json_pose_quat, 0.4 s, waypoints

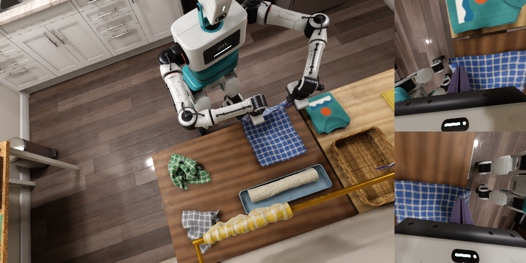R 433 -32 909, -14 4 -99, -96 25 15, 2. L 485 176 909, -15 3 -99, 96 -25 -15, 2. Base. Camera 739 -384 1976, -36 7 -93, 53 84 -14
{"right": {"position": [0.433, -0.032, 0.909], "rotation": [0.045, 0.610, -0.789, -0.060], "gripper": 0.002}, "left": {"position": [0.485, 0.176, 0.909], "rotation": [0.059, -0.788, -0.611, 0.048], "gripper": 0.002}, "base": [0.000, 0.000, 0.000]}

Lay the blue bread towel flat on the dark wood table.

{"right": {"position": [0.471, -0.043, 0.875], "rotation": [0.070, 0.608, -0.786, -0.089], "gripper": 0.003}, "left": {"position": [0.525, 0.165, 0.874], "rotation": [0.091, -0.785, -0.609, 0.071], "gripper": 0.003}}
